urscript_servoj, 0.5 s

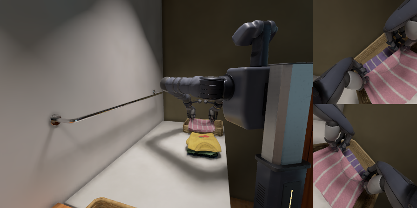R joints 90 23 -112 102 45 -71 106, 560 -47 114, 3 5 -100, 98 -17 2, 0, tips 16 43 122, 21 59 126, 4 57 124, -13 52 122, -27 54 109. L joints 93 29 -117 80 89 -28 19, 636 83 113, -3 -5 -100, -79 62 -1, 0, tips 17 -44 122, 20 -57 126, 4 -57 125, -12 -51 122, -27 -53 109. Torso joints 707. Base. Camera -630 594 492, 97 -15 -18, -16 -99 -3
servoj([1.5770, 0.3940, -1.9568, 1.7860, 0.7814, -1.2417, 1.8537]) # right
rq_move(255) # right
set_thumb([0.016, 0.043, 0.122]) # right
set_index([0.021, 0.059, 0.126]) # right
set_middle([0.004, 0.057, 0.124]) # right
set_ring([-0.013, 0.052, 0.122]) # right
set_little([-0.027, 0.054, 0.109]) # right
servoj([1.6286, 0.5016, -2.0506, 1.4014, 1.5451, -0.4912, 0.3293]) # left
rq_move(255) # left
set_thumb([0.017, -0.044, 0.122]) # left
set_index([0.020, -0.057, 0.126]) # left
set_middle([0.004, -0.057, 0.125]) # left
set_ring([-0.012, -0.051, 0.122]) # left
set_little([-0.027, -0.053, 0.109]) # left
set_torso([0.707])
set_base([0.000, 0.000, 0.0000])

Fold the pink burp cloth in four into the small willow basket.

servoj([1.5322, 0.4086, -1.9744, 1.6564, 0.7586, -1.1333, 1.7807]) # right
set_thumb([0.018, 0.056, 0.117]) # right
set_index([0.020, 0.046, 0.121]) # right
set_middle([0.004, 0.053, 0.122]) # right
set_ring([-0.013, 0.053, 0.122]) # right
set_little([-0.027, 0.055, 0.109]) # right
servoj([1.5208, 0.3844, -1.9781, 1.1703, 1.6500, -0.5060, 0.1590]) # left
set_thumb([0.018, -0.057, 0.117]) # left
set_index([0.020, -0.046, 0.121]) # left
set_middle([0.004, -0.051, 0.122]) # left
set_ring([-0.012, -0.052, 0.122]) # left
set_base([0.000, 0.000, -0.0004])
